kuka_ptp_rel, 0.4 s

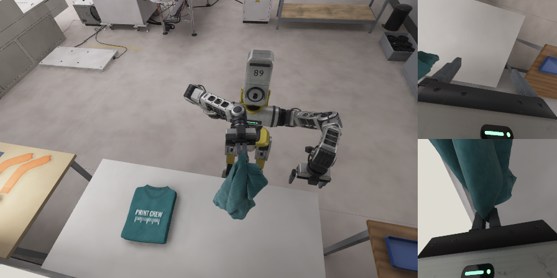R joints 152 17 -113 84 -115 49 -101, 557 -23 750, 98 18 0, -18 98 0, 8. L joints 139 26 -126 55 -49 107 -159, 497 252 529, 0 0 -100, 0 100 0, 110. Torso joints 485. Base. Camera 940 -22 1391, -57 -17 -81, -20 98 -6

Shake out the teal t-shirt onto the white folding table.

R: PTP_REL {A1 0.25, A2 -3.21, A3 3.04, A4 -11.79, A5 9.12, A6 0.02, A7 -12.66}
R: GRIP(4.4)
L: PTP_REL {A1 -0.09, A2 -0.15, A3 0.00, A4 -0.19, A5 0.01, A6 0.03, A7 -0.04}
